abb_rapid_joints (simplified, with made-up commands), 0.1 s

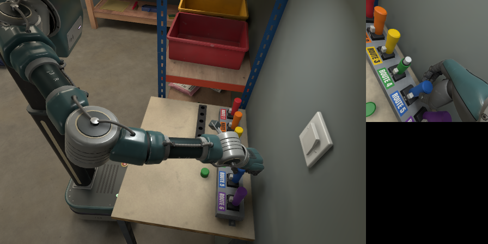R joints 71 49 -89 63 94 -35 -15, 675 -291 127, 2 1 -100, 91 40 2, 22, tips 15 26 124, 25 62 125, 5 63 124, -10 43 56, -22 42 51. Torso joints 815. Base. Camera 443 -678 786, 4 66 -75, 100 2 7
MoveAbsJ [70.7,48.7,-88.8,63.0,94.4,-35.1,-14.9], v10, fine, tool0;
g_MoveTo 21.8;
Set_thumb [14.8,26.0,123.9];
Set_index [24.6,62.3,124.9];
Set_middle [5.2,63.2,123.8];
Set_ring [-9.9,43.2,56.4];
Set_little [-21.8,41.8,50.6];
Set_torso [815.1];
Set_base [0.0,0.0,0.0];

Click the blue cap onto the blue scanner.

MoveAbsJ [70.9,49.5,-88.9,64.5,93.5,-35.9,-13.9], v80, fine, tool0;
g_MoveTo 6.8;
Set_thumb [18.5,60.8,110.8];
Set_index [21.3,46.4,119.0];
Set_middle [5.1,48.6,117.9];
Set_ring [-10.2,42.6,55.6];
Set_little [-21.2,41.3,51.0];
Set_torso [814.1];
Set_base [0.1,0.0,0.0];
